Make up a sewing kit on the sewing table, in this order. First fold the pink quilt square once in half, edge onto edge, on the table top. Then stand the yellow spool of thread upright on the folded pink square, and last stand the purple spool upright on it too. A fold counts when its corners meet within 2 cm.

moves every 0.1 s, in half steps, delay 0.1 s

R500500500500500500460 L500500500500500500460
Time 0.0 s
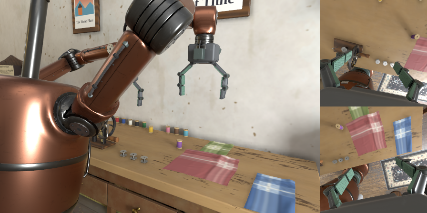C510 R535529441500600500585500447138e497482362 L458551518500600500585500447138e377497554

R503504497500504500460 L505504496503502497460
R508514493502510499460 L514510492510508493460
R517526487503518497460e489502485 L526522482517514488460
R525540480503526497460e494512479 L539532469524520484460
R534550475505532496460e495514476 L549538460529526479460
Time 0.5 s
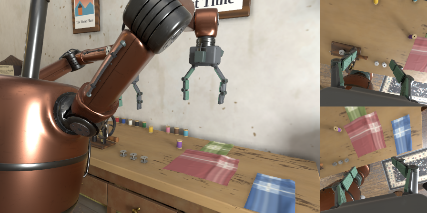C510 R537532439501600501581500442115e496481361 L461553517504600506582500443111e378497554

R538558474505536496460e499522475 L557542454528530477460
R540562473503538497460e496516478 L561544446526532475460
R538566474503538495460e492508486 L563546439524534476460
R540570473501540496460 L567548432520536477460
R541574471501542496460 L570548427518538478460
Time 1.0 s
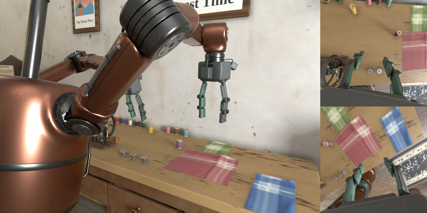C510 R545545434503600503563500422069e495485357 L474563506524594523567500426065e388498549

R541574471501544498461 L570548420515540479465
R540576473501544498500 L571548418511542480500
R538576474501544498500 L568548415509544481500e551536474
R534576475501544498500 L566546413506546484500
R533572478499546498500 L562544414503546489500
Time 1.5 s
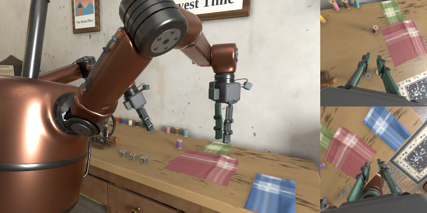C510 R554562428505600502534500406026e494483357 L489573488544587521542501409026e401505543

R530570481500546500500 L559542418502546491500
R528566483500544500500 L553540421501548496500
R523564485500544500500 L548536425499548498500
R517556488500542500500 L541530429498548501500
R512550492501542502500 L535526435497548505500
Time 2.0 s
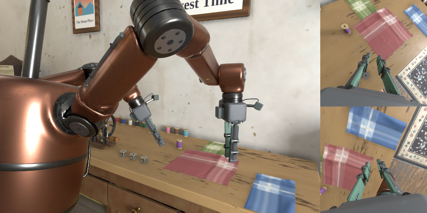C510 R560577424505600500501500400026e498483361 L500582471552585505509501400026e410514537

R509544495501542502500 L527524444498548507500e520514482
R505540496501540504500 L520520450501546510500
R502534499501538504500 L514518456502546512500
R499528502501538504500 L507514462502544514500
R495522506501534504500 L501510470502542514500
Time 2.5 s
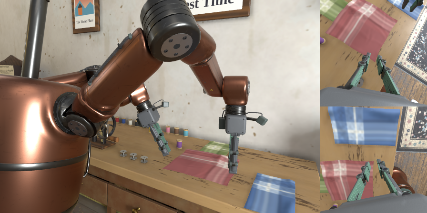C510 R562586423503600499472500404026e502485364 L506587459544589489474501403026e415517532

R493516506501530504500 L497506478504536513500
R493510504501522504500 L495504485505528509500
R495506504501516502500 L495502489504520507500
R495502504
R497500503500504500500
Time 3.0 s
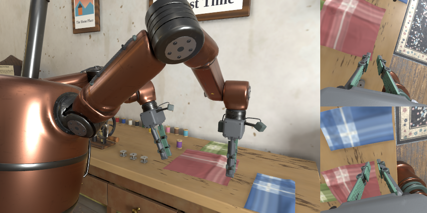C510 R561589424500600500454500411026e504486365 L505588455534592482453500412026e418518529

hold
hold
R488522510 L499524502
R479544521 L500546506
R476558524 L500558506
R481554520 L502554506
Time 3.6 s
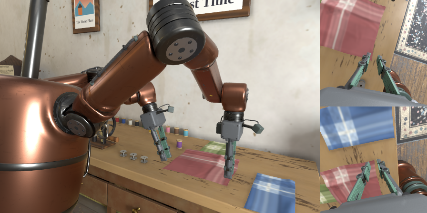C510 R560591425500600500453500412026e506487366 L505590455533593482452500412026e418520528

R489544512502500499500 L501546502e506522498
R493538506502500499493 L498538501500500500494e504516499
R499526504 L501526504
R502512506500500500487 L502512506500500500487
R502512506 L502510508
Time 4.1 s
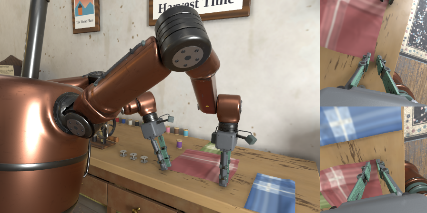C510 R557601429500600500453500412023e509490367 L505600456533593482452500412024e419524529

R502510506499500502493 L502510508499500502493
R502510506 L503508510
R502510506 L503508510
R502508506498502501495 L502506508501500502495
R502508508 L505508509
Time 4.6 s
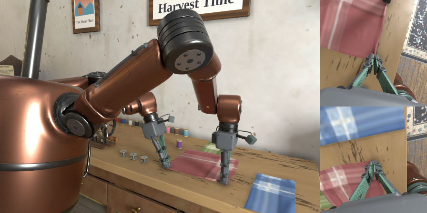C510 R558601430500600500453501412003e510492368 L506601458533593482452500412004e419525529

hold
L502506506
R501508502
hold
hold
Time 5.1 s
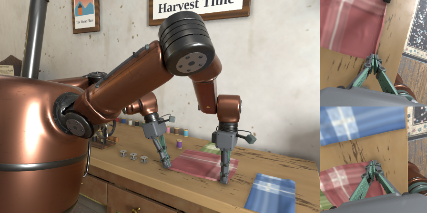C510 R558601431501600500452500412001e511493368 L507601458533593482452500412002e419525529

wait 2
R504488507501498502500 L503486511
R510466518 L508464520500498500500
R521436535 L520436538
R528416552500498500500 L528416552499496498500
R534408563 L536410564499494498500e487460506
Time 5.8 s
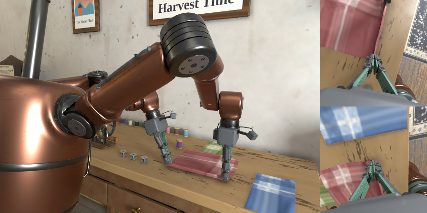C510 R560597434500600500453500412001e512493368 L508596461533593482453500412002e418523530

R540412569500498500500 L540412571500492500500e490460501
R542418577500498500500 L544418577500492500500e493466498
R545430580 L546428582499490498500e494476500
R550460589500496500500 L549460592499490498500e498494501
R551494591 L552490595499490496500e504512501
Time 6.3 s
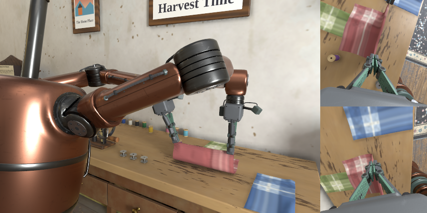C510 R568580447500600500455500411001e522507372 L516580475534592483457500410002e416516531

R546524584 L546522584499492498500
R535538569499498498500 L537536568501492498500
R525536549 L524536545
R516528531 L515528529501496498500
R507516517 L507516517
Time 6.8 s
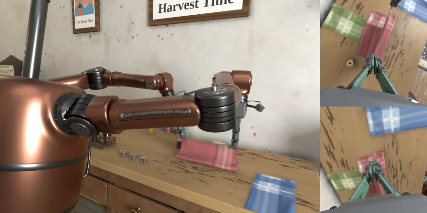C510 R578582465499600500456500410001e534530388 L527581493536592485463500407002e417520530

L502508508
hold
hold
hold
hold
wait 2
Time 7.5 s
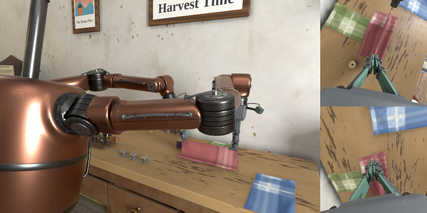C510 R579584467500600500457500410001e535532390 L528583495537592486463500407001e417522531

hold
R505512511 L505512511501498502500
R511526522500498500500 L511528522501498504500
R520548538e510534541 L518550538501496504500
R525562549 L522564546
R524562551 L525562547
R520556544 L520556540
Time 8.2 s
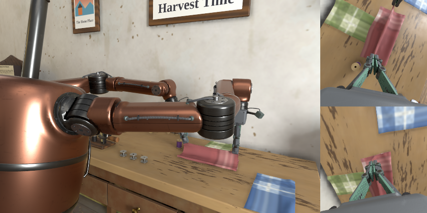C510 R582589471499600500457500410001e537538396 L530589499535593486465500406001e419527529

R516542531 L517540530
R510528520499500498514 L510528520501498498514
R505514511 L505514511
hold
L498502501500500500500
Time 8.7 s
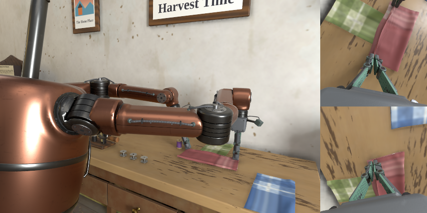C510 R586600479499600500457500410006e538544404 L534599506536592487465500406006e421533526

hold
hold
R501498502 L500498500
R507498508 L505496509
R513496517 L512496517
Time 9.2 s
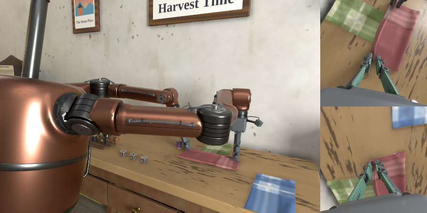C510 R586600479500600500457500410016e538544404 L534599507536592487465500406016e421533526

R518498524 L516498524
R518498526 L516500526e513500475
R513502521 L513502523
R509506516 L507506517
R505508511 L505508509
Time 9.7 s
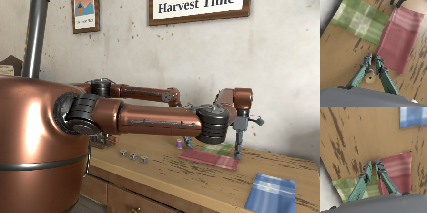C510 R590600483499600500457500410016e538546411 L538599511536592487465500406016e424534522

R504502507 L502502508
R504486505 L502484506
R504468501 L501464504
R506446500 L501442504
R508434500 L501428504
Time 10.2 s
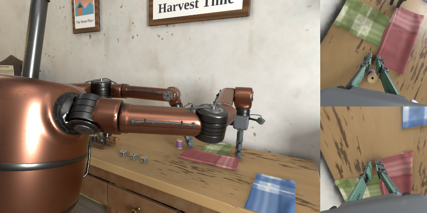C510 R591599485500600500457500410016e538546414 L538598513536592487465500406016e425534521

R506438500 L501432504
R506452498 L501448502
R502472499 L500470500
R502486499
hold
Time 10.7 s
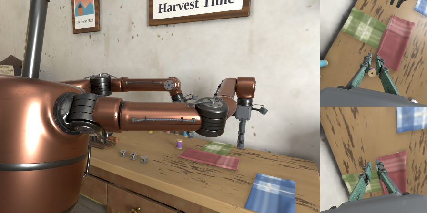C510 R592588484500600500457500410016e538542416 L539586513536592487466500406016e425528519

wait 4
L498498501
hold
R498498499 L498496501
hold
hold
hold
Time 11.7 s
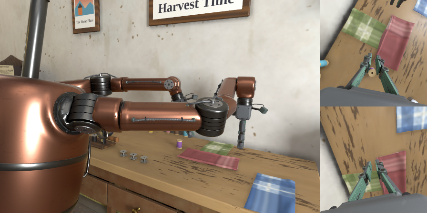C510 R593587484500600500457500410016e538541416 L539585513536592487465500406016e425527519

hold
R485496513499492498536 L482484497
R469492530499482496500 L462470493501500502500e467468550
R441486555498472492500 L434452491
R420484574498466492500 L414444486501500504500
R405484585498466492500e498490528 L404446485
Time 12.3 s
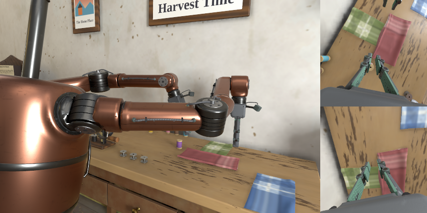C510 R587586490502600499467500405031e538542417 L532580512536593488466501406016e420523526

R399488589498468494500e496484535 L401454484
R397490589500470494500e496486541 L404460485499500504500
R397490589501472496500e494486548 L406464487
R397492588501474496500e493484552 L409468488
R397494588499476496500e489488562 L411472487
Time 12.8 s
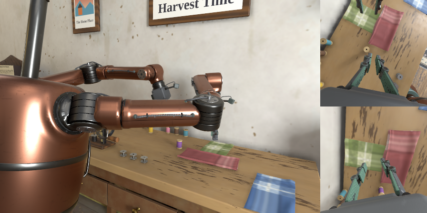C510 R566584510508600499490500400052e537540425 L512571509534593489466501406016e405514542

R397494588499476498500e485494569 L411474489499498502500
R395494588501476498500e483486570 L412476487
R397494588501478498500e480484571 L415478488
R395496588501478498500e475490576 L415480488499500504500
R395498588501478498500e470500580 L417482489
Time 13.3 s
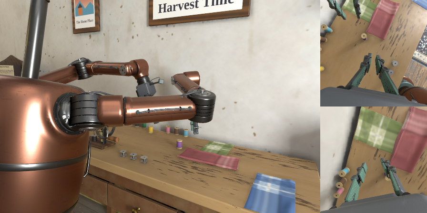C510 R544583529511599500507500400052e534537439 L493566507534593489467501406016e391508552

R395498588501478498500e465504584 L417484489
R396498586501478498500e461504585 L420486491
R396498586501478498500e456504584 L420486491501498502500
R394500586501478498500e451502586 L422488492
R394500586501478498500e444500586 L422488490
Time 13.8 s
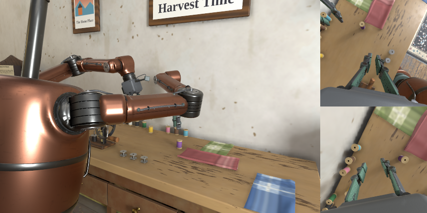C510 R522583548512599502524499403052e527537458 L476562505533594489468501405016e378504557

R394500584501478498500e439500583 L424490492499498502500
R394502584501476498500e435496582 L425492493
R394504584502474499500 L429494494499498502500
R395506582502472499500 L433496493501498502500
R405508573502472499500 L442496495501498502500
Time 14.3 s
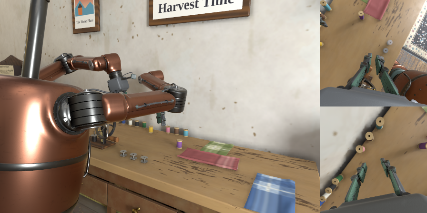C510 R500584567513599505540499409052e514536477 L460561504533594489469500405016e365502561

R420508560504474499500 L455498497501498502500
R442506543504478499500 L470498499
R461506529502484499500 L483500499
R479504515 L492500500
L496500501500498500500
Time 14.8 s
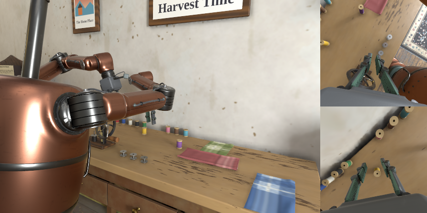C510 R485585578512599508555500416052e502537488 L452560504532594490470500405016e358501562

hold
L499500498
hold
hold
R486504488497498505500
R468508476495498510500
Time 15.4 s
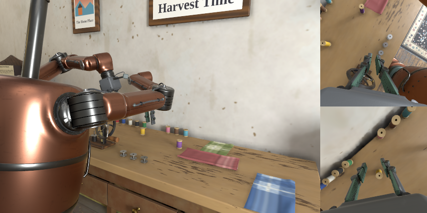C510 R485585578512599508555500417052e501537488 L452560504532594490471500404016e358501562

R447516455491498513500
R438524446490498516500e519516486
R451538456e517524487
R474548475
R491550490497500503500
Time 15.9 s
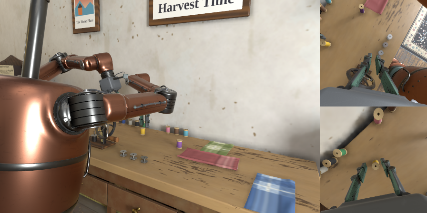C510 R476588571505600504557500418052e504540486 L452560504532594490471500404016e358501562

R498540499498500501467
R498526501498500501500
R500514500
R500506500
L500500500
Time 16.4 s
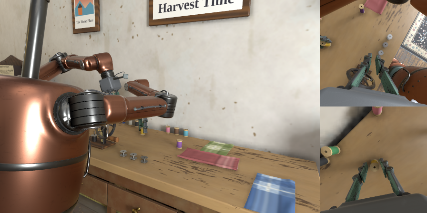C510 R474597569503600502557500418040e504545486 L452560504532594490471500404016e358501562

hold
hold
R499492498
R499480498
R500458500
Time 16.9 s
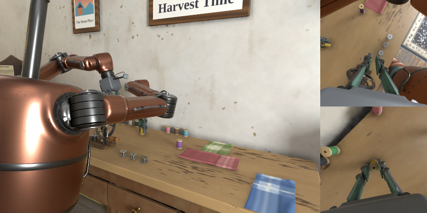C510 R474598569503600502557500418029e504545486 L452561504532594490471500404016e358501562

R500440500
R500442500e499460502
R499456498e500462500 Le499494498
Re502474499
hold
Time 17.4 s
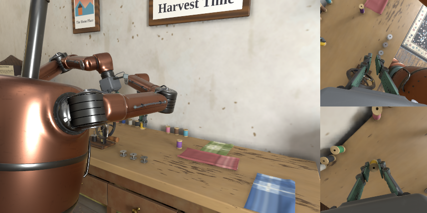C510 R474588569503600502557500418029e504539486 L452561504532594490471500404016e358500562

hold
R500498500
hold
hold
R516492485
